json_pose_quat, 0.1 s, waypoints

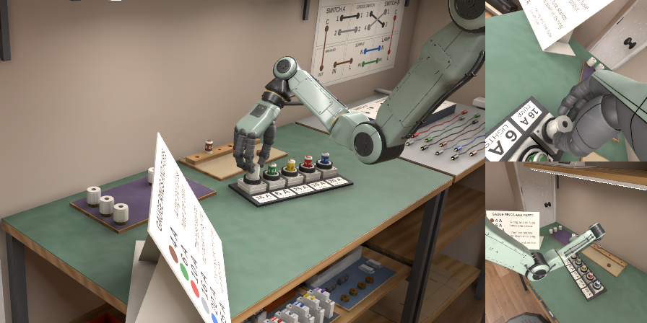R 586 -76 85, 0 0 -100, 24 97 0, 29, tips 19 31 149, 31 79 150, 8 80 151, -13 48 79. Base. Camera -130 1282 723, 45 -81 -38, -86 -51 8
{"arm": {"position": [0.586, -0.076, 0.085], "rotation": [0.002, 0.121, 0.993, 0.002], "gripper": 0.029, "thumb": [0.019, 0.031, 0.149], "index": [0.031, 0.079, 0.150], "middle": [0.008, 0.080, 0.151], "ring": [-0.013, 0.048, 0.079]}, "base": [0.000, 0.000, 0.000]}

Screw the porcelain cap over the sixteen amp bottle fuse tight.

{"arm": {"position": [0.587, -0.077, 0.084], "rotation": [0.002, 0.129, 0.992, 0.001], "gripper": 0.026, "thumb": [0.019, 0.031, 0.148], "index": [0.031, 0.075, 0.150], "middle": [0.008, 0.079, 0.149]}}
